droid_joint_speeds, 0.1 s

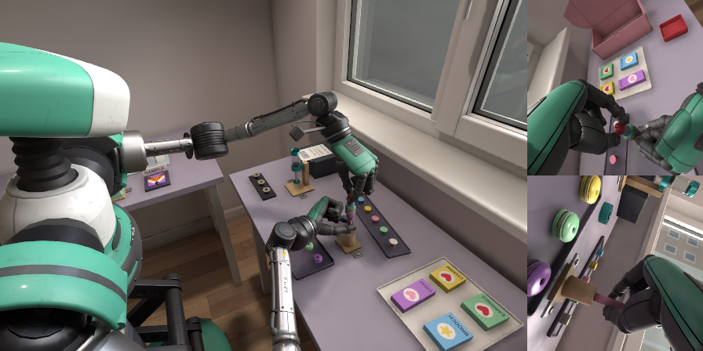R joints 64 38 -74 111 -10 -51 -3, 620 -43 79, 89 -31 -34, 33 94 1, 0, tips 16 35 124, 16 55 125, 6 45 63, -10 43 56, -22 42 51. L joints 87 11 -53 66 77 -80 -27, 618 -44 171, 0 0 -100, -31 95 0, 0, tips 4 -36 124, 27 -53 125, 6 -45 77, -9 -40 68, -21 -39 61. Torso joints 166. Base. Camera 289 -452 603, 24 78 -57, 93 -36 -11

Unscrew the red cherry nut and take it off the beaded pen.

[0.00, 0.00, 0.00, 0.00, 0.00, 0.00, 0.00, 0.99, 0.000, 0.000, 0.000, 0.000, 0.000, 0.000, 0.000, 0.000, 0.000, 0.000, 0.000, 0.000, 0.000, 0.000, 0.000, 0.00, 0.00, 0.00, 0.00, 0.00, 0.00, 0.00, 1.00, 0.012, 0.016, 0.005, 0.000, 0.000, 0.000, 0.000, 0.000, 0.000, 0.000, 0.000, 0.000, 0.000, 0.000, 0.000, 0.000, 0.000, 0.000, 0.00]
